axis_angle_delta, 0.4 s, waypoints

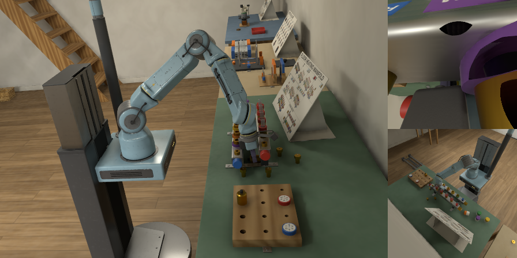R 552 -127 848, 15 -1 -99, -11 99 -3, 33. Base. Camera 538 -1336 1591, -15 89 -44, 99 11 -11

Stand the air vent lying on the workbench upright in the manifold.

position: 0.2 0.1 -0.1; rotation: -0.40 0.61 0.68 0.6; gripper: 0.0
base: 0.0 0.0 0.0
